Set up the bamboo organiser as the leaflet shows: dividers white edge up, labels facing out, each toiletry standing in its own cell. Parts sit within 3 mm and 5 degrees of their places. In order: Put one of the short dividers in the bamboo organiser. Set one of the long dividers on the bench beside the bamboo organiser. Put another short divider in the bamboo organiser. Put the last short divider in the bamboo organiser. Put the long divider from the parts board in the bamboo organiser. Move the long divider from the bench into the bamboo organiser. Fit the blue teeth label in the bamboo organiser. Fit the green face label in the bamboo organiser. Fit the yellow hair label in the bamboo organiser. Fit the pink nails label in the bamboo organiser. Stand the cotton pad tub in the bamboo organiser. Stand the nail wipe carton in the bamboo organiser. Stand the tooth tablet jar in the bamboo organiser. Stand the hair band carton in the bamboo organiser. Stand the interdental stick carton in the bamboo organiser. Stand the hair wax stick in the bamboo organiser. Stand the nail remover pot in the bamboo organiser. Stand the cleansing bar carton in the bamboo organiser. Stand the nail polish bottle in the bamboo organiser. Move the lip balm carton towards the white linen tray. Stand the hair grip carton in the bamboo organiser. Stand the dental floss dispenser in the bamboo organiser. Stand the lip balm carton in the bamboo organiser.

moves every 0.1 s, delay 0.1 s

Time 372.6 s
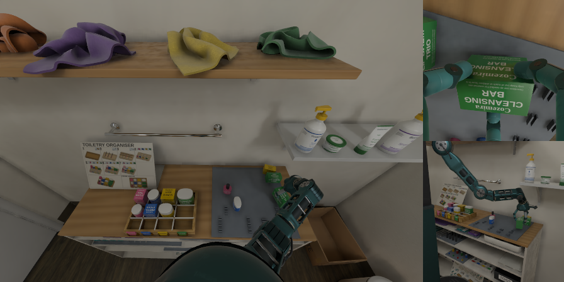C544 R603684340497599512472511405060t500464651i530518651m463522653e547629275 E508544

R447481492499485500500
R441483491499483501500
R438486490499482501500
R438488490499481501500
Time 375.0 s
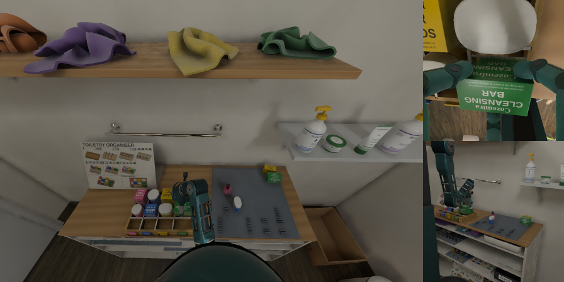C544 R468678324488599500586510450060t500464651i530518651m463522653e502648255 E508544

hold
hold
R500504501498500501500t500506498i491495497m516491495
R499510502497500501500t500504499i493496498m514492496
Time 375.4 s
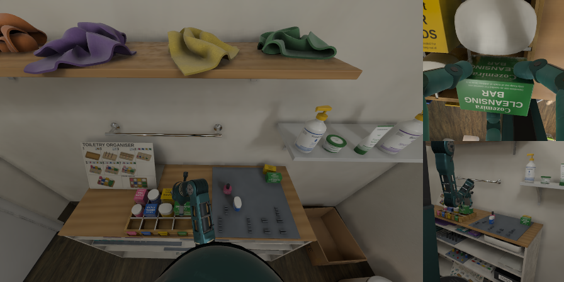C544 R468678325488599500586511450060t500464651i530518651m463522653e502648256 E508544

R499518502498500501500i494497499m513492497
R500525501t500503499i495497499m512493497
R500524500t500502499i496497499
R500517500m511493498
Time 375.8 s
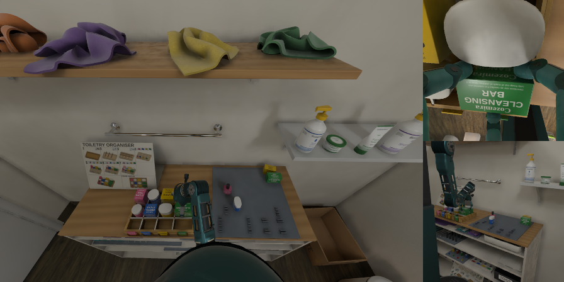C544 R468686325487599497586510450060t500464651i531518651m462522652e502648255 E508544

R500510499t500502500i496498499
R500504499m511494498
R500501500t500502500
hold
